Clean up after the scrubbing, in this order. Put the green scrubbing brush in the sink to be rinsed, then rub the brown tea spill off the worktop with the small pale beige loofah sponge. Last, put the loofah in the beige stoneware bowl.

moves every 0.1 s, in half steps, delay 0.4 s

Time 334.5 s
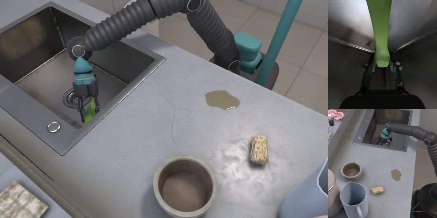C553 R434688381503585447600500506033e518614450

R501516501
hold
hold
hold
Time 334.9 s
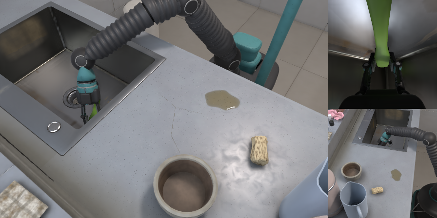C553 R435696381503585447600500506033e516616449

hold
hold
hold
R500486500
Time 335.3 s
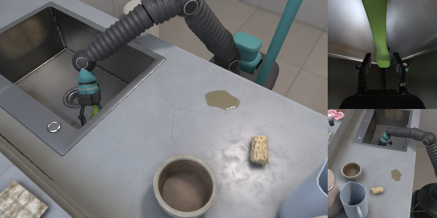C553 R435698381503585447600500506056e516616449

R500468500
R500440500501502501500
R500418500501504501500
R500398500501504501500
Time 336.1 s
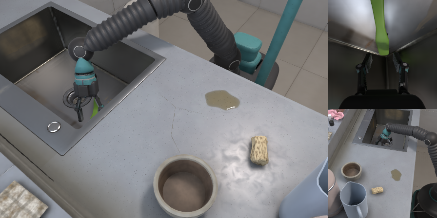C553 R435683381502585448600501504056e519614450

R506388497501506501500
R515390493504506501500
R528394488504504501500
R549406481503506500500
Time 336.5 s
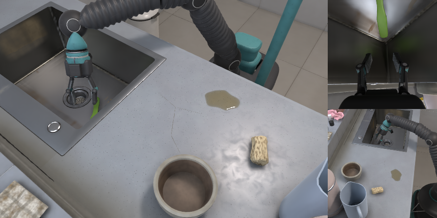C553 R435656381499586450600501501056e522612451

R569422472503506500500
R586442466504506499500
R597462463504504499500
R604480462504504499500
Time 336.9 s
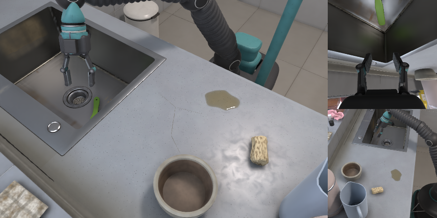C553 R439636379497588452600502497056e523611450

R605490460504504499500
R604498459504504499500
R607500459504504499500
R607500459504504499500
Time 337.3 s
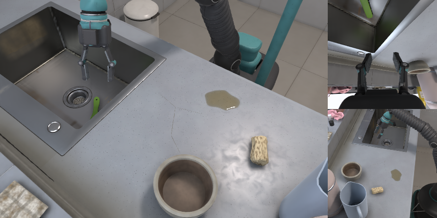C553 R458625372495589455600502493056e534607449

R605500460504504499500
R605500460503504497500
R605500460503504497503
R605498460504504499500
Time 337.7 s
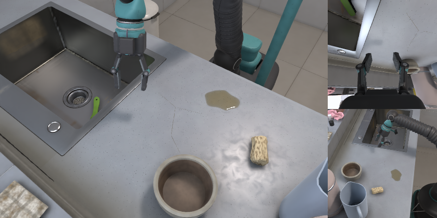C553 R480625363494590458599501489056e548602452

R605500460504504499500
R605500460503504497500
R605500460503504497500
R607500459504504499500
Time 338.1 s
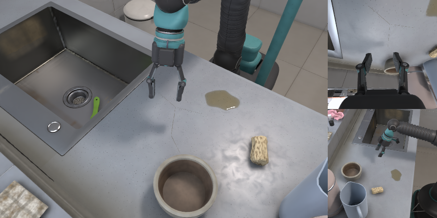C553 R503625355494592460599501486056e558599454

R607500459504504499500
R604500459503504497500
R603502460503504497500
R597510463
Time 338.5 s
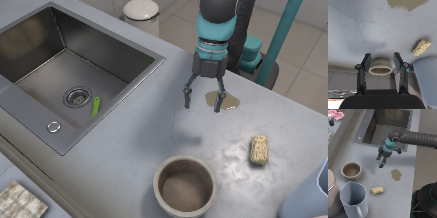C553 R525625346493593463598501482059e563599454

R587518468501502499500
R562516476
R537512485
R515508493
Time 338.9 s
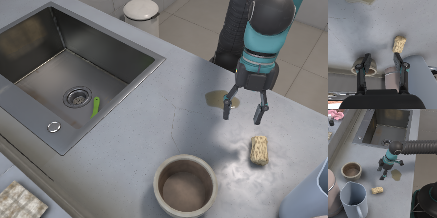C553 R548625338492594466598500479059e567600449

hold
hold
hold
hold
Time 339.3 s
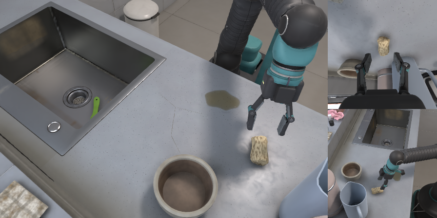C553 R559629333492594467598500478059e569601445

R499506499
R497516494
R497532489
R496542485
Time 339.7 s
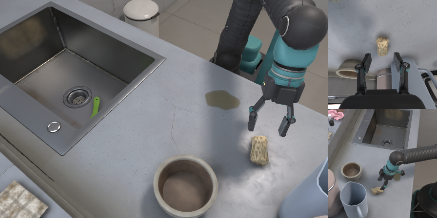C553 R560629333493594466598500479059e570601445

R494546483
R494544483
R496536487
R497524492
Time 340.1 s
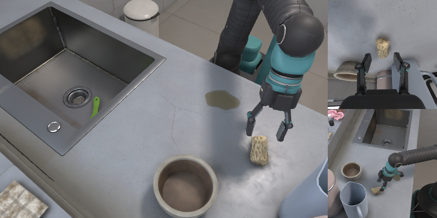C553 R559634331493594466598500479059e569601445

hold
hold
R500500500
R500500500500500500460
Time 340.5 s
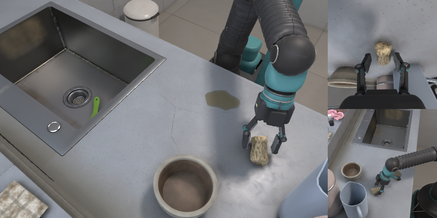C553 R558642328493594466598500479059e569601443

R500500500500500500460
R500500500500500500460
hold
R500500500500500500471
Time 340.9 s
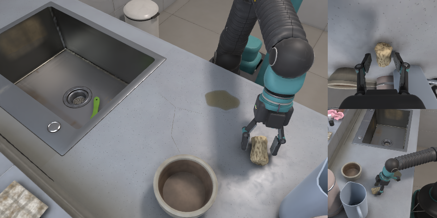C553 R558643328493594466598500479059e569601443

hold
hold
hold
R500494503
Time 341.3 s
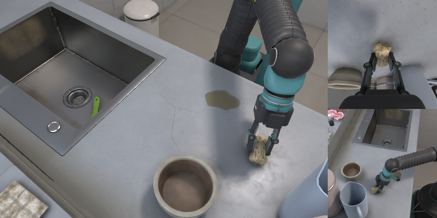C553 R558643328493594466598500479022e569601443

R500486508
R499470518
R496454527
R498450528
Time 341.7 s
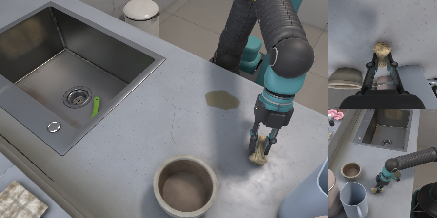C553 R558643328493594466598500479019e569601443

R499462521
R499480513
hold
hold
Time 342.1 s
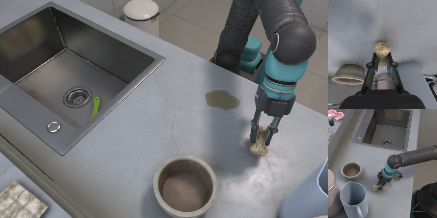C553 R558634333493594466598500479019e569600446

hold
R500500511500504500500
R503504528500510500500
R507508556500520500500
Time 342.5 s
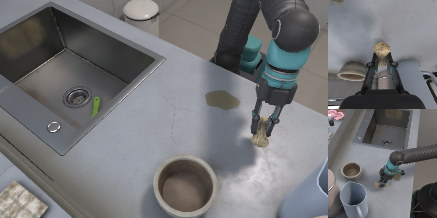C553 R557632334493594466598500479019e569600447

R510514579500528500500
R510516596500534500500
R511520597500536500500
R507526582503528500500
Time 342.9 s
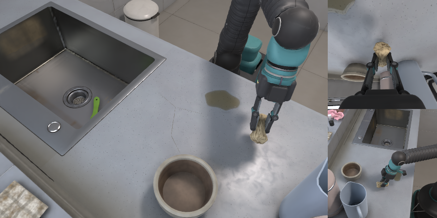C553 R558633340490594467596500471019e570599454

R498532559503518500500
R486538540
R478534531
R465522530
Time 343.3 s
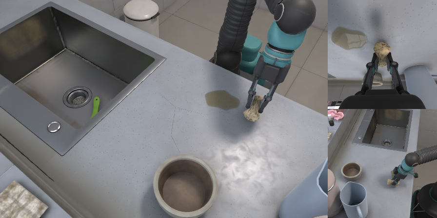C553 R560637360483594470586500450019e571597473

R451508533
R444504535
R443504533
R444502535
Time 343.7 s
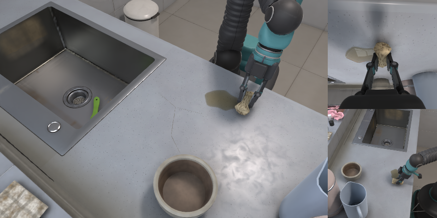C553 R557643366482594471585500447019e571597479

R443502536
R443502536
R441502535
R443502533
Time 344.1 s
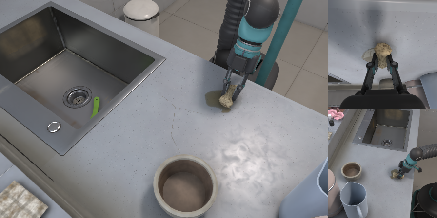C553 R546644373482594471585499447019e573597484

R442502528
R448502505
R459502479
R488502463
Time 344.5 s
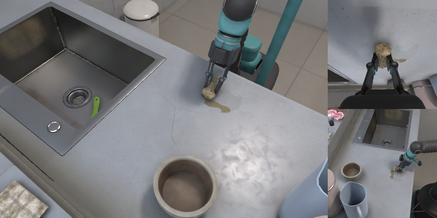C553 R532644382482594471585499447019e577598489

R518502456
R540502458
R550502460
R556500462
